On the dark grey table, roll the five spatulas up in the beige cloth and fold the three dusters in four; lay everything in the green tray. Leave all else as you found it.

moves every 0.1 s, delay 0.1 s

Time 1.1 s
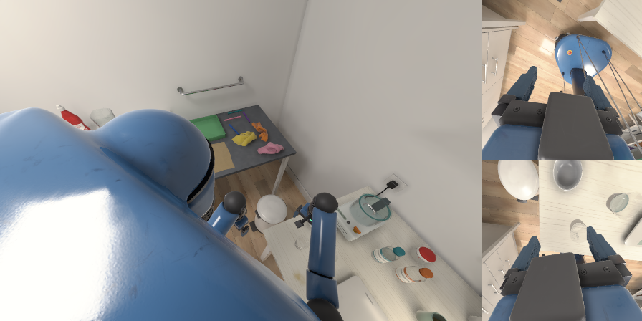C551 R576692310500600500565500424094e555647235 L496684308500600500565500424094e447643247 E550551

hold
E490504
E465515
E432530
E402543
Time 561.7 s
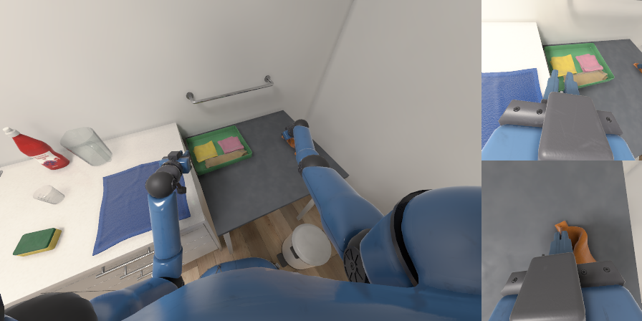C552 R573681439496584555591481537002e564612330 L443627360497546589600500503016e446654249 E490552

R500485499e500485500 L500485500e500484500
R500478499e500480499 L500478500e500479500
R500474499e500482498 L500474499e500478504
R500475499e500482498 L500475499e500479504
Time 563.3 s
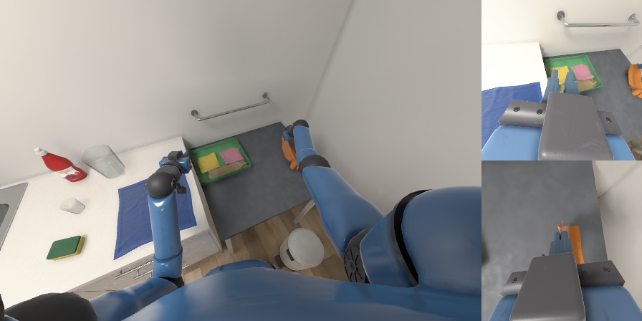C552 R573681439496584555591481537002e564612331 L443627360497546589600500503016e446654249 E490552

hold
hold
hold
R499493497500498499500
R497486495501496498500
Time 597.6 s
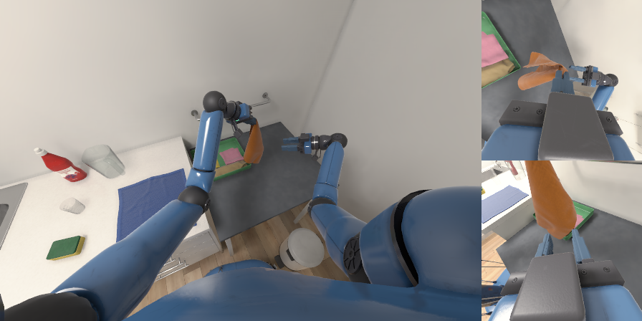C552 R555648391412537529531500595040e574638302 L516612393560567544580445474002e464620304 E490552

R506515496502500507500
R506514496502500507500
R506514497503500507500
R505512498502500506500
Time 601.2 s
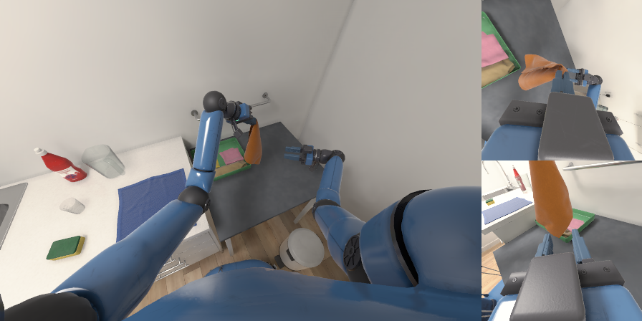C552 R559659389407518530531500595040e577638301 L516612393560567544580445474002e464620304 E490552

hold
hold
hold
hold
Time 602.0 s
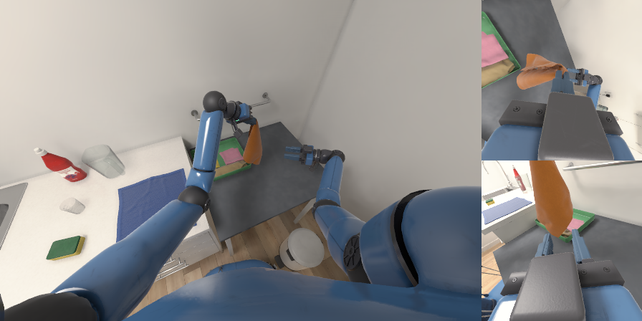C552 R559659389407518530531500595040e577638301 L516612393560567544580445474002e464620304 E490552

hold
hold
hold
hold
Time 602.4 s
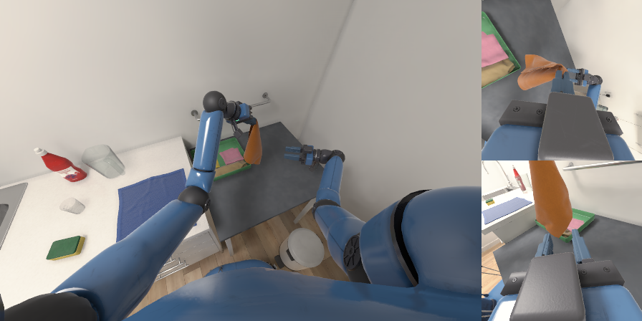C552 R559659389407518530531500595040e577638301 L516612393560567544580445474002e464620304 E490552

hold
hold
hold
hold
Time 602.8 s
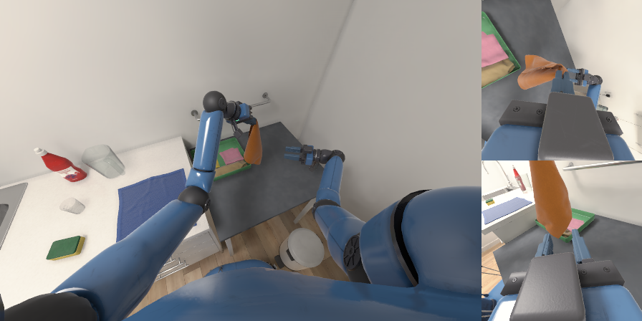C552 R559659389407518530531500595040e577638301 L516612393560567544580445474002e464620304 E490552

hold
hold
hold
hold
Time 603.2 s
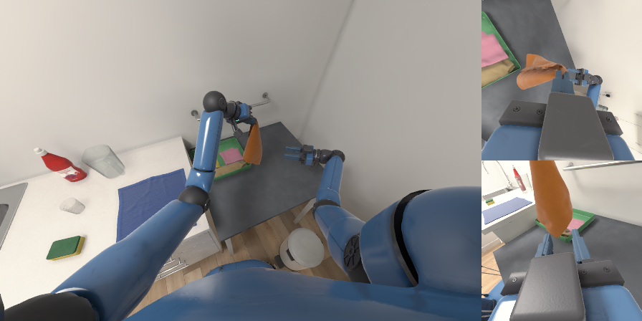C552 R559659389407518530531500595040e577638301 L516612393560567544580445474002e464620304 E490552

L500500499502501502500
L500499499505503505500
L499499498508506507500
L498499497510508509500
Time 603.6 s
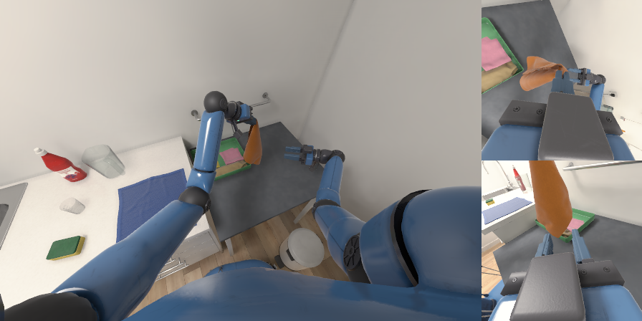C552 R559659389407518530531500595040e577638301 L516612393558567546581451469002e465621304 E490552

L499499497511508510500
L499498498510508510500
L499498498510508510500
L499498498510508511500
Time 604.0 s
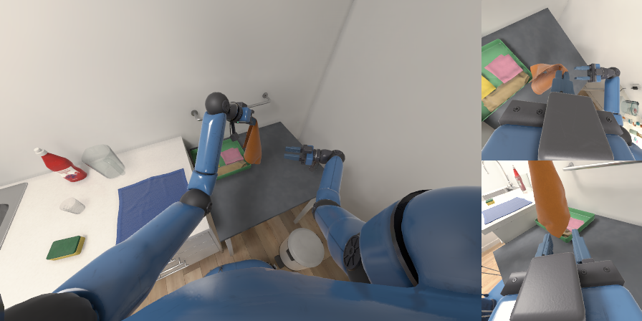C552 R559659389407518530531500595040e577638301 L515612392554568549582469452002e465622303 E490552

L499499497510509511500
L498499497510509511500
L498499497510508510500
L498499497509508511500
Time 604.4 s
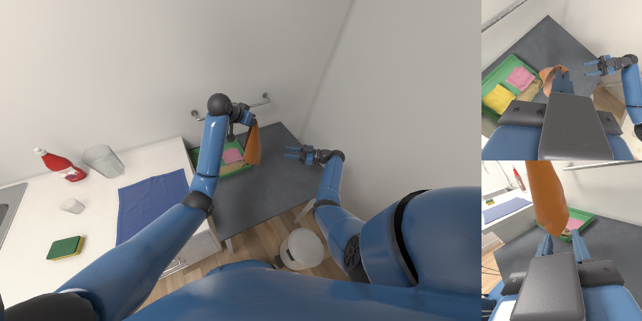C552 R559659389407518530531500595040e577638301 L514611391550569553578491438002e467623302 E490552

L499499497509509511500
L499498498509509511500
L499498498509509511500
L499498497508509512500
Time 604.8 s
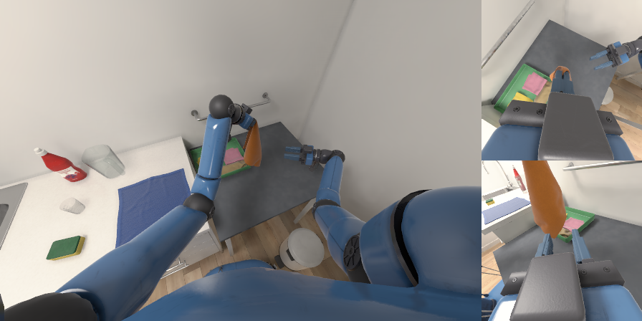C552 R559659389407518530531500595040e577638301 L514611390545569556569513429002e468624300 E490552

L498499497508508512500
L498499498508508512500
L498499498508509512500
L499498497508509512500
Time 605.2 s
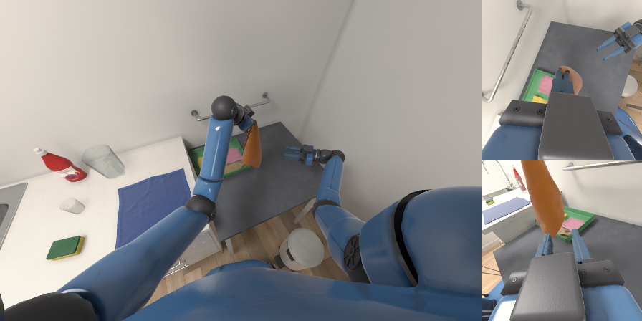C552 R559659389407518530531500595040e577638301 L513610389540570559554534423002e469624299 E490552

L499499497507509512500
L499499497506509512500
L498498498507509512500
L498498498507509512500
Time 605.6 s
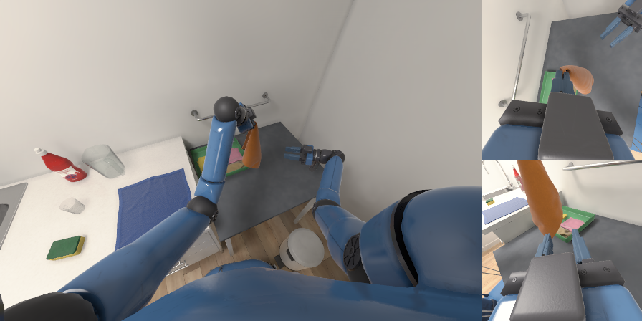C552 R559659389407518530531500595040e577638301 L513610387536570561536551421002e470625298 E490552

L499499497506509513500
L499499497506509513500
L499499497506509513500
L498499497505508512500
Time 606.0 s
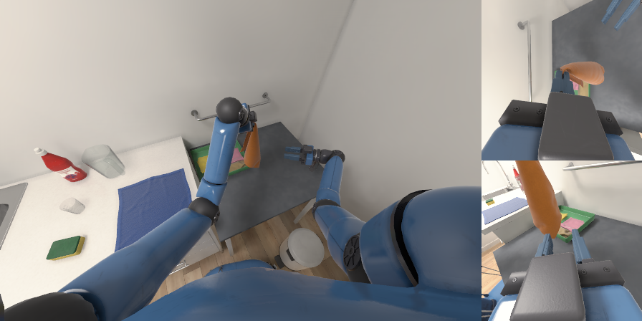C552 R559659389407518530531500595040e577638301 L512609386531571564513563424002e472625298 E490552

L499499498504507510500
L499499499503505507500
L499499499502503504500
hold
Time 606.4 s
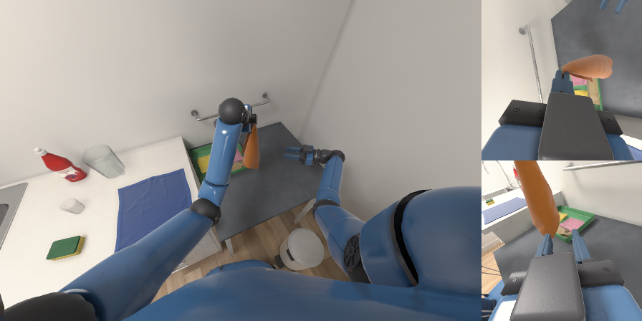C552 R559659389407518530531500595040e577638301 L512609386527571565497568427002e473625297 E490552

hold
hold
hold
hold
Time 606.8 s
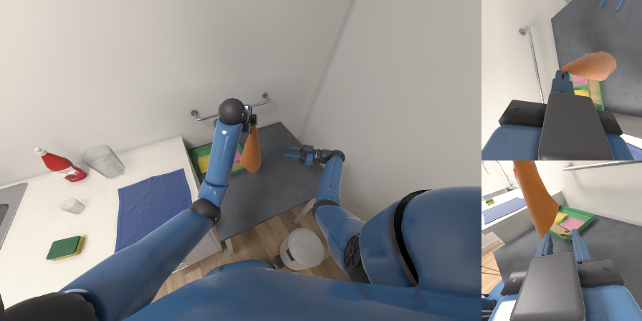C552 R559659389407518530531500595040e577638301 L511609386527571565497568427002e473625297 E490552

hold
hold
hold
hold
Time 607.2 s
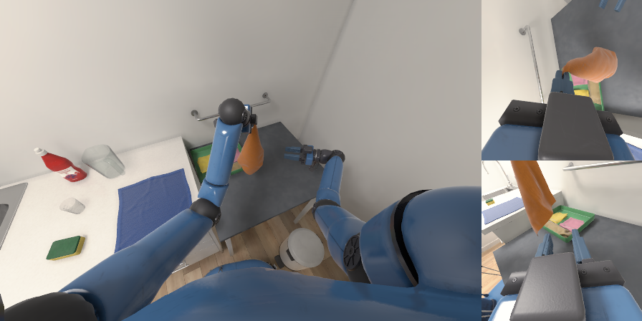C552 R559659389407518530531500595040e577638301 L511609386527571565497568427002e473625297 E490552

hold
hold
hold
hold
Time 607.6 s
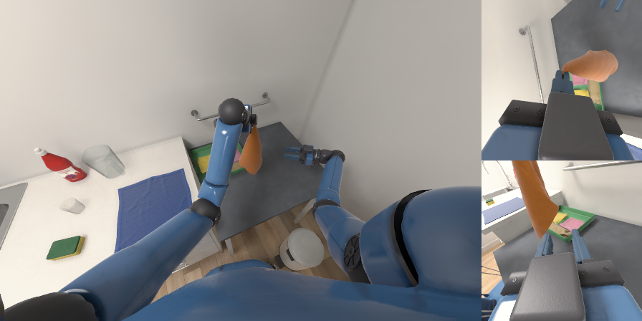C552 R559659389407518530531500595040e577638301 L511609386527571565497568427002e473625297 E490552

hold
hold
hold
hold
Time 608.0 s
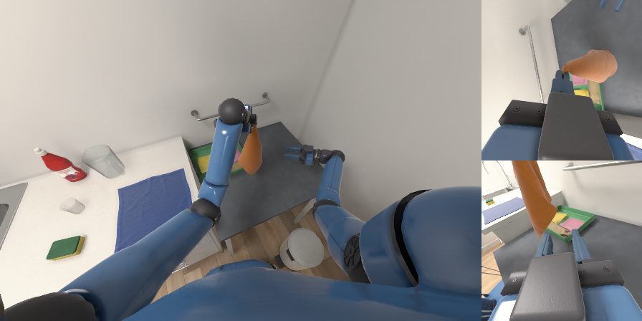C552 R559659389407518530531500595040e577638301 L511609386527571565497568427002e473625297 E490552

hold
hold
hold
hold
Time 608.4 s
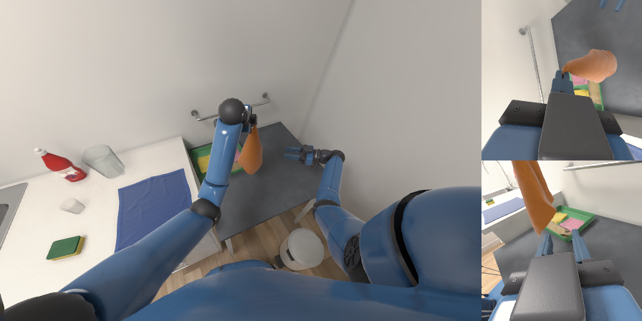C552 R559659389407518530531500595040e577638301 L511609386527571565497568427002e473625297 E490552

hold
hold
hold
hold
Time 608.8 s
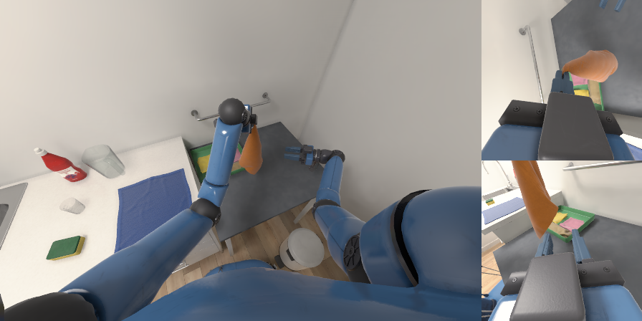C552 R559659389407518530531500595040e577638301 L511609386527571565497568427002e473625297 E490552

hold
hold
hold
hold
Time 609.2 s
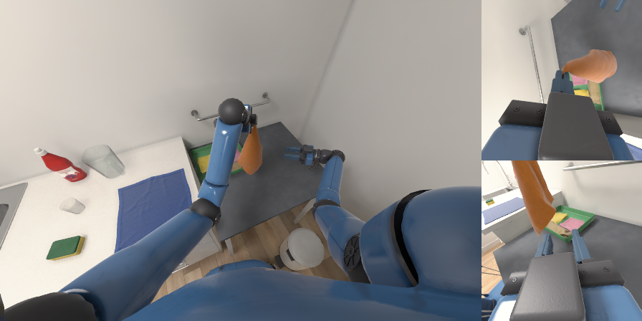C552 R559659389407518530531500595040e577638301 L511609386527571565497568427002e473625297 E490552

hold
hold
hold
hold
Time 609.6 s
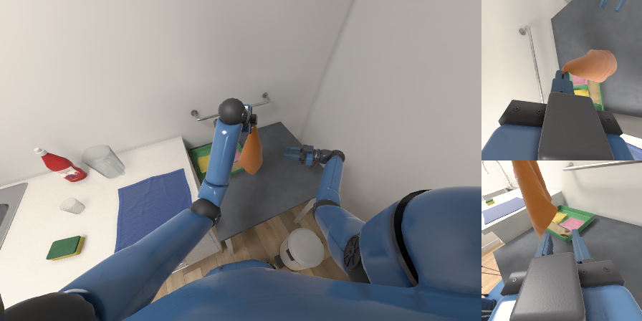C552 R559659389407518530531500595040e577638301 L511609386527571565497568427002e473625297 E490552

hold
hold
hold
hold
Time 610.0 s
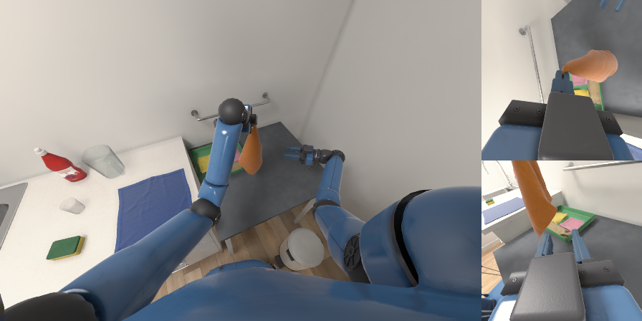C552 R559659389407518530531500595040e577638301 L511609386527571565497568427002e473625297 E490552

hold
hold
hold
hold
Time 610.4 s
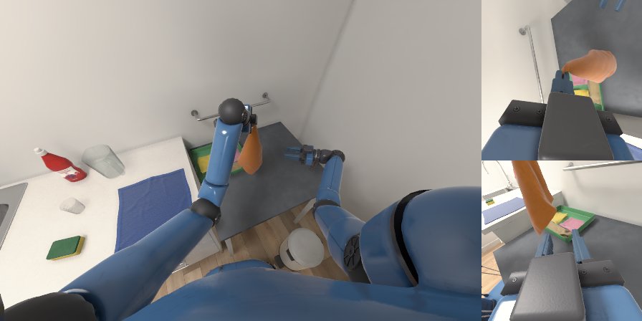C552 R559659389407518530531500595040e577638301 L511609386527571565497568427002e473625297 E490552

hold
hold
hold
hold
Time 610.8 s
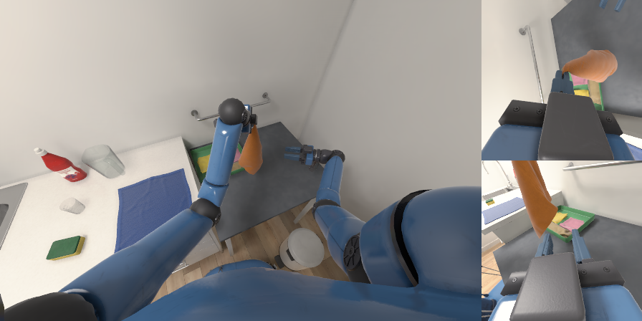C552 R559659389407518530531500595040e577638301 L511609386527571565497568427002e473625297 E490552

hold
hold
hold
hold
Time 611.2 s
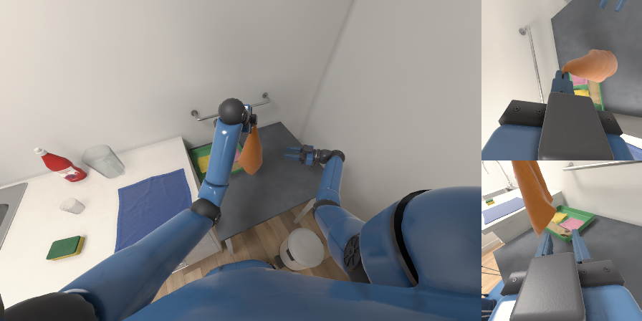C552 R559659389407518530531500595040e577638301 L511609386527571565497568427002e473625297 E490552

hold
hold
hold
hold
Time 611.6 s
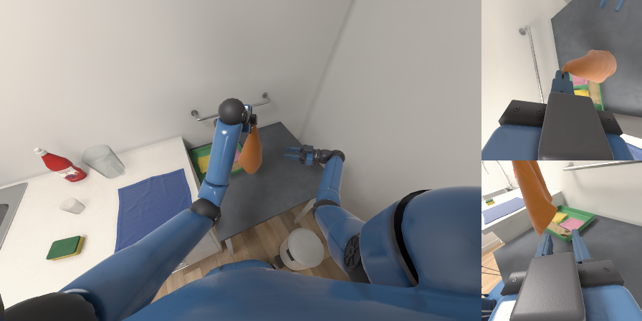C552 R559659389407518530531500595040e577638301 L511609386527571565497568427002e473625297 E490552

hold
hold
hold
hold
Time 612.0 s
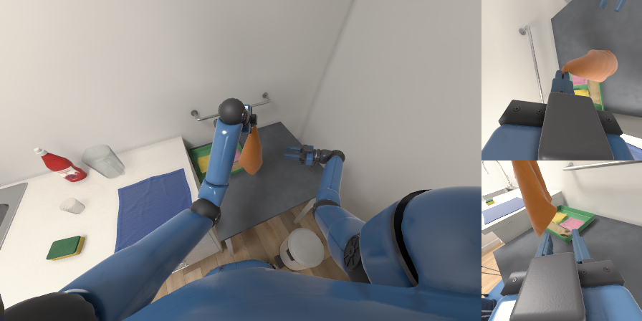C552 R559659389407518530531500595040e577638301 L511609386527571565497568427002e473625297 E490552

hold
hold
hold
hold
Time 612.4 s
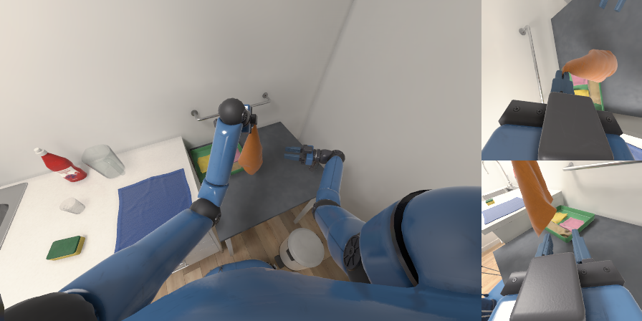C552 R559659389407518530531500595040e577638301 L511609386527571565497568427002e473625297 E490552

hold
hold
hold
hold
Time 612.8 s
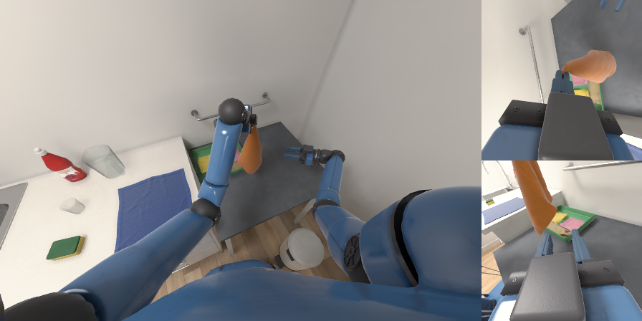C552 R559659389407518530531500595040e577638301 L511609386527571565497568427002e473625297 E490552

hold
hold
hold
hold
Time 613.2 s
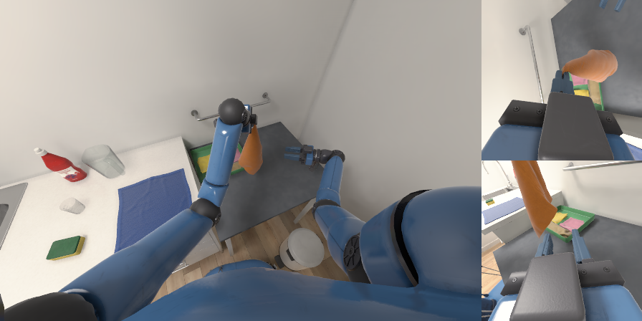C552 R559659389407518530531500595040e577638301 L511609386527571565497568427002e473625297 E490552

hold
R499499499501499500500 L500500500501502502500
R498498498 L499500501502505504500
R496498497500498501500 L498499502503507506500
R495498496500497501500 L498499502503509508500
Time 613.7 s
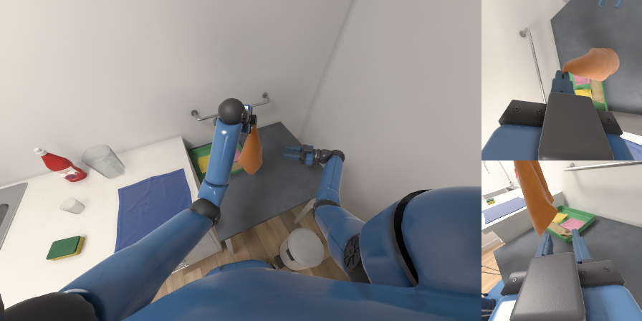C552 R558658388406518530530499595040e576638301 L511609386528571565490569429002e473625297 E490552

R495498497500496500500 L498499502504510508500
R495498497500496500500 L498499502504510508500
R495498496500497500500 L498500502504510509500
R496498496500497501500 L497499502504510509500
